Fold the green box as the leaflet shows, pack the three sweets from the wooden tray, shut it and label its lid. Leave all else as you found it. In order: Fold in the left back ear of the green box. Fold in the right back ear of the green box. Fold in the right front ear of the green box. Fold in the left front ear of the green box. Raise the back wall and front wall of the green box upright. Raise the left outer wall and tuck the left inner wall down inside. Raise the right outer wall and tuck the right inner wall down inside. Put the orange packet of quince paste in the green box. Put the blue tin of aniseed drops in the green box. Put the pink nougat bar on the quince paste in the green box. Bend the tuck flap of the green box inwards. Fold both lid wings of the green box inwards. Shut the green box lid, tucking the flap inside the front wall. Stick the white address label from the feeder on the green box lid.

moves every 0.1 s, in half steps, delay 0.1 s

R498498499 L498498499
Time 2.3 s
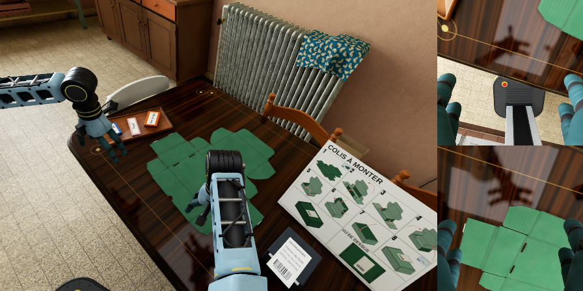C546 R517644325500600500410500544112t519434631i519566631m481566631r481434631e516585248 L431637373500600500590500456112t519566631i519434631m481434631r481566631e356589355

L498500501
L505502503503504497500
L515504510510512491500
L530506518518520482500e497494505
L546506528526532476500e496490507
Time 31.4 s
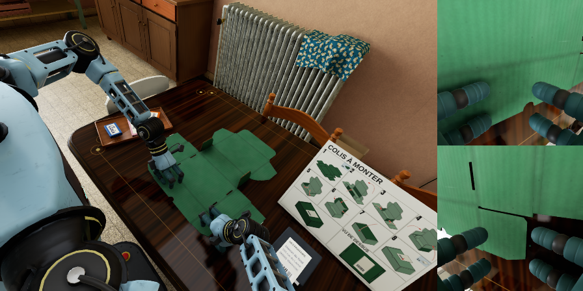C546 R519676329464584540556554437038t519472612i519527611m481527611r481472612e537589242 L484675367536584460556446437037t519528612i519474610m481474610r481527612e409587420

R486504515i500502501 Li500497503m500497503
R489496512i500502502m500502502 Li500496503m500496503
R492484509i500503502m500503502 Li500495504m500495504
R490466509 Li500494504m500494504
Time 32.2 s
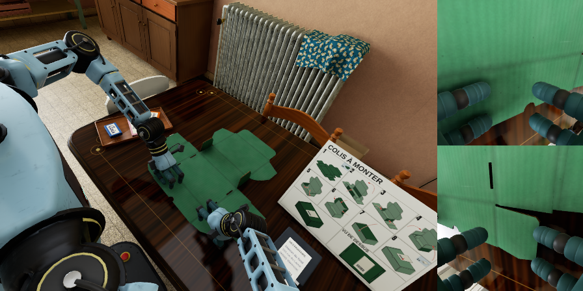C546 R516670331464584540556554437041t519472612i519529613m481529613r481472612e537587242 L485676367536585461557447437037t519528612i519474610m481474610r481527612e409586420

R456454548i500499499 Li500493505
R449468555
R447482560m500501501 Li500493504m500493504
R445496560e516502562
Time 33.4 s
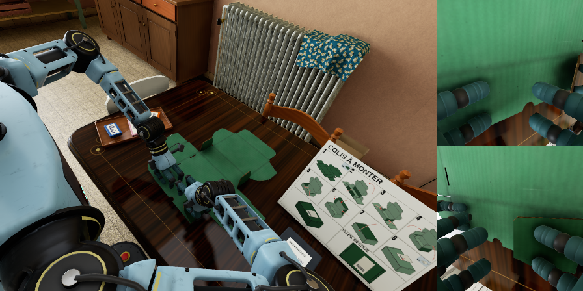C546 R498671352464584540556554437042t519472612i519530614m481530614r481472612e541591265 L485675367536585460557447437039t519528612i519473613m481473613r481527612e410586420

Ri500501499 L440478564i500495501
L418486589i500502498m500502498
L409494600i500504496m500504496
Ri500505503 L409506600m500504497
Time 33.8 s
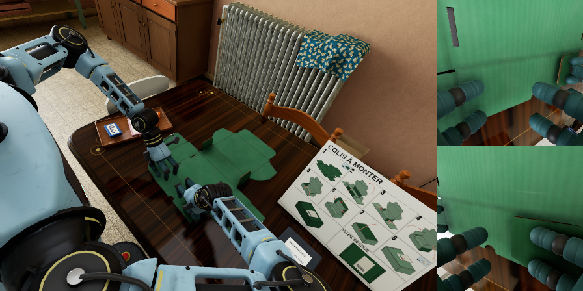C546 R498674352464584540556554437037t519472612i519526610m481526610r481472612e541593266 L480672373536584460556446437044t519528612i519468616m481467616r481527612e398584422

Ri500506504m500504503 L416514591i500502498
L440514564m500501499
Ri500507505m500505504
L486504515
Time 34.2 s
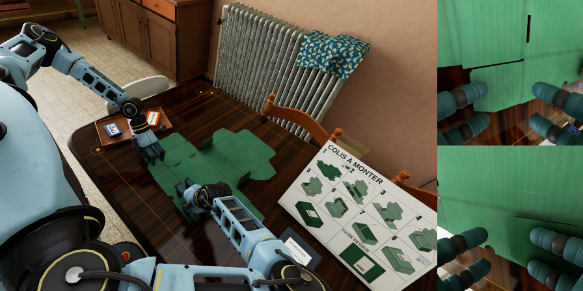C546 R498674352464584540556554437037t519472612i519526610m481525610r481472612e541593266 L466672388537584460556445438039t519528612i519472612m481472613r481527612e381585421

Ri500508505m500506504
Rm500506504
hold
Ri500509505m500507504 L499502498
L502514499500502500500
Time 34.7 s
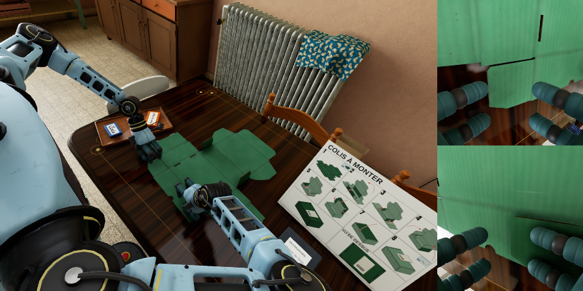C546 R498674352465584540556554437038t519472612i519526611m481526611r481472612e541593266 L463673391536584460556446437039t519528612i519472612m481472612r481527612e379585420

Ri500509505m500508504 L504526499
L507526496
Ri500510506m500508505 L510516493
Rm500509505 L511508488
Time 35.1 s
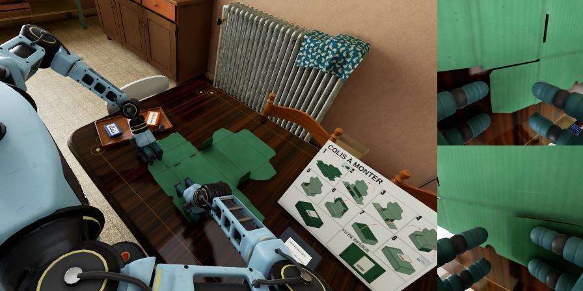C546 R498674352465584540556554437038t519472612i519527611m481526611r481472612e541592266 L463676391536584459555446437038t519528612i519473611m481473611r481527612e381586421

L512504484
Ri500510505 L511496486i500498502m500498502
Rm500509504 L507484489m500497502
L511466486i500498502
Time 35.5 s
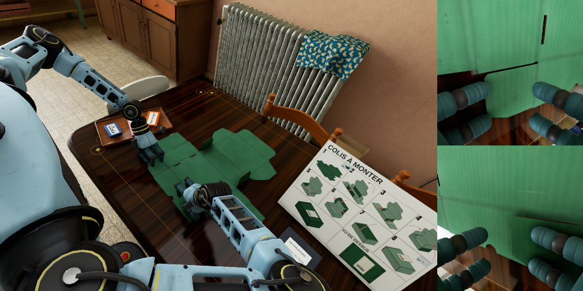C546 R498674352465585540556553437038t519472612i519527612m481527612r481472612e541592266 L464676390536584460556446437038t519528612i519473611m481473611r481527612e383586421

Ri500510505m500509504 L513450481i500499501m500498501e494478502
L522440475e503472503
Ri500510505m500510504 L529438464m500501499
Ri500510505 L537446456i500502499
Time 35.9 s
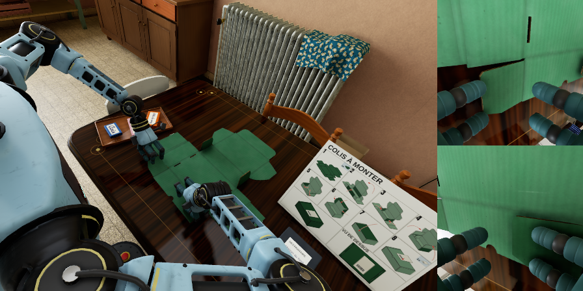C546 R498674352465585540557553437039t519472612i519528612m481527612r481472612e541592266 L465670389536584460556446437041t519528612i519470614m481470614r481527612e382583421

L545456447
L550470442i500501499m500501499
L553484439m500499501
L551500439i500498502
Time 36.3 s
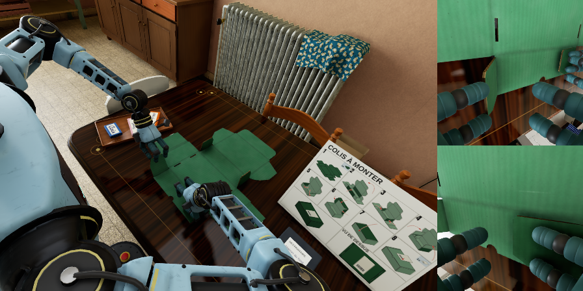C546 R498674352465585540557553437039t519472612i519528612m481528612r481472612e541592266 L471661383536585461556447436037t519528612i519474610m481474610r481527612e386580422

L550512442i500496504m500495504
L544530445i500493505m500493505
L540546453i500491506m500491506
L530564462i500489506m500488506
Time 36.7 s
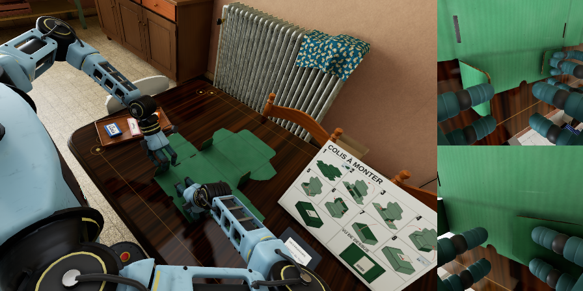C546 R498674352465585540556553437039t519472612i519527612m481527612r481472612e541593266 L479660374536584460556447436033t519528612i519479608m481479608r481527612e397580422

L524568470i500494503m500494503e556528492
Re499502504 L517562478i500497501m500500499
Rm500511504 L509554487m500502498
Ri500511504 L505536494i500499500
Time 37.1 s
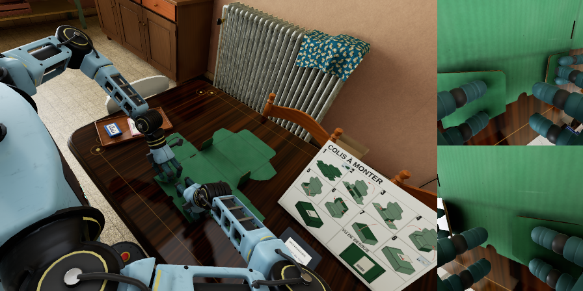C546 R498674352465585540556553437039t519472612i519527612m481527612r481472612e541592266 L483669369536584459556446437041t519528612i519470614m481470614r481527612e406584421

L501520498i500499500
hold
Lm500498502
Li500494504m500497503
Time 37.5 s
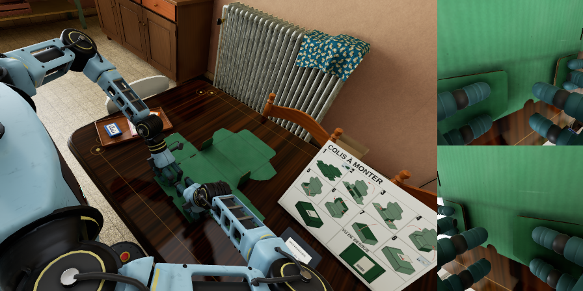C546 R498674352465585540556553437039t519472612i519528612m481528612r481472612e541592267 L484674368536584460556446437037t519528612i519474610m481474610r481527612e408585421

R498508499 L501504498
R499482496 L498478501i500493505m500496504
R502450493 L493446506m500495504
R511416482 L484412517i500493504m500496503
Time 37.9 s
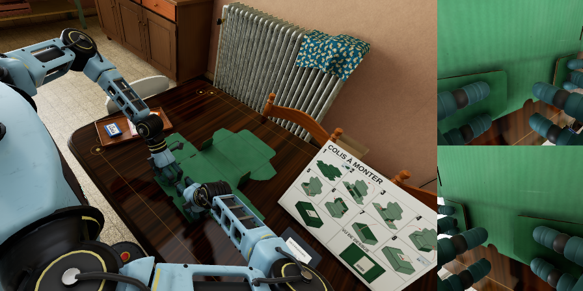C546 R498673352465585540556553437040t519472612i519529613m481529613r481472612e541592267 L484674368536584460556446437038t519528612i519474611m481474611r481527612e408585421

R521392471500500500500i500506501m500501499 L472392527500500500500m500499500
R530394460491500492500i500501498m500496496 L463392536509500508500i500498500m500501498
R536406454483500484500i500496496m500495496 L458406542517502516500i500502498
R539430457475500478500i500495496 L461430545526502524500i500503497m500501499
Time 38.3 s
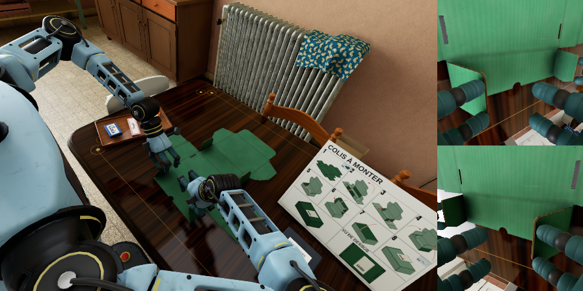C546 R502657348466586539557552436044t519472612i519532616m481530614r481472612e541585258 L480658373535585461557448436043t519528612i519469615m481472613r481527612e399578422

R540452459467500474500 L464450546531502528500
R537466462464500471500e504454520 L465466544534500532500
R533472463464500471500 L468472541534500532500
R523480472474500476500 L475482528526500524500
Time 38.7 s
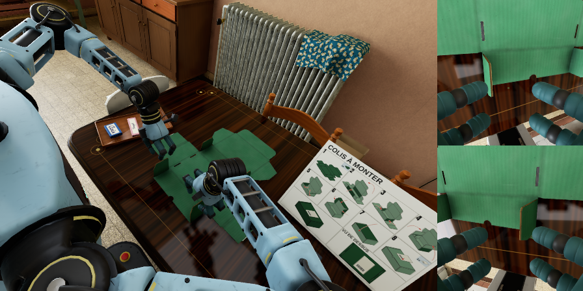C546 R508650341478595524562533429040t519472612i519528612m481528612r481472612e542578257 L474650380521595475562467429039t519528612i519472612m481472612r481527612e396571422

R514488483
L493496506
hold
hold
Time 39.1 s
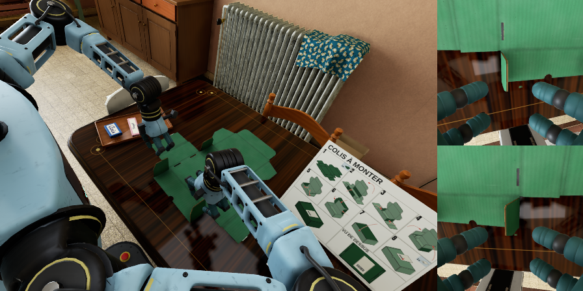C546 R511648338486598516565521427040t519472612i519528612m481528612r481472612e542574259 L471648383514598484565479427039t519528612i519472612m481472612r481527612e398567421

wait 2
Lt500505506i500495506m500495506r500505506
Lt500517515i500483515m500483515r500517515
Lt500529518i500471518m500470518r500530518
Lt500531511i500472513m500472513r500529513
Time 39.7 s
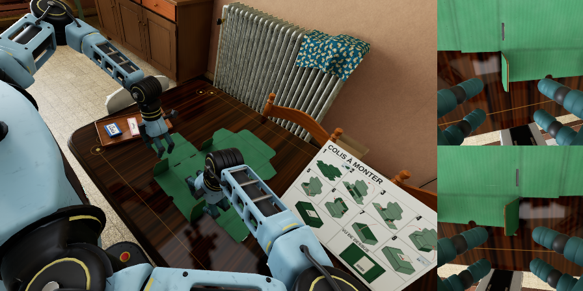C546 R511648338486598516565521427040t519472612i519528612m481528612r481472612e542574259 L471648384513598484565479427062t519540624i519462622m481462622r481538622e399567421

Lt500520504i500482506m500482506r500518506
Lt500509500i500488501m500488501r500512501
hold
hold
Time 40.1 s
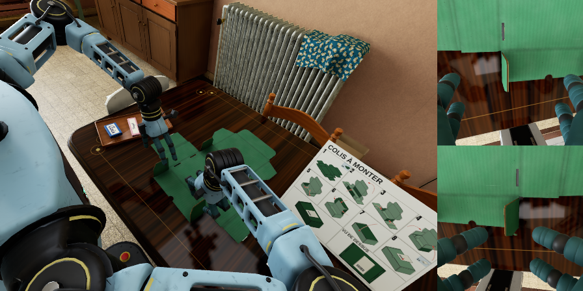C546 R511648338486598516565521427040t519472612i519528612m481528612r481472612e542574259 L471648384513598484565479427112t519566631i519437632m481436631r481564631e399567421

hold
Rt500495506i500505506m500505506r500495506
Rt500483515i500517515m500517515r500483515
Rt500471517i500529518m500530518r500470518
Rt500469511i500528513m500528513r500472513
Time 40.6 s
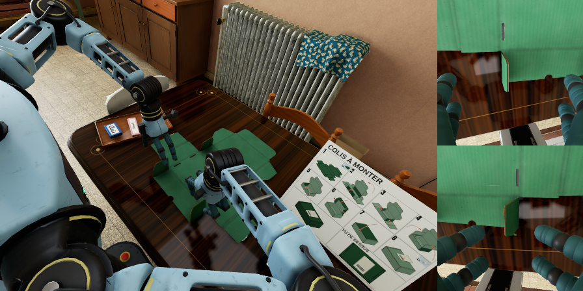C546 R511648338486598516565521427053t519465620i519534619m481534619r481466618e542574259 L471648384513598484565479427112t519566631i519434631m481434631r481566631e399567421

Rt500481504i500518506r500482506
Rt500491500i500512500m500512500r500488501
Rm500507500
Rt500499500m500504500
